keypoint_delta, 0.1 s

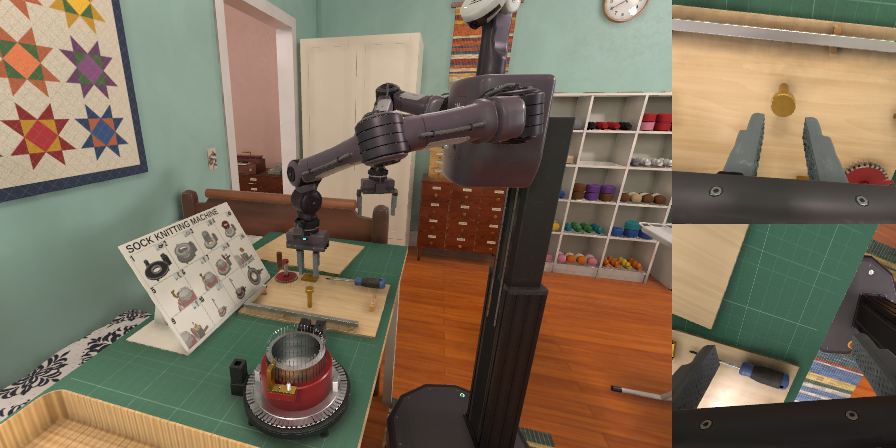R 145 343 1164, 0 100 -1, 99 0 13, 110. L -76 435 882, 1 100 0, -96 1 28, 32. Base. Camera 560, 0 32 95, 100 0 0

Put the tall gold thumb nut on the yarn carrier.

R500500499500500501500500501 L500516501500499501500500501 B500500500
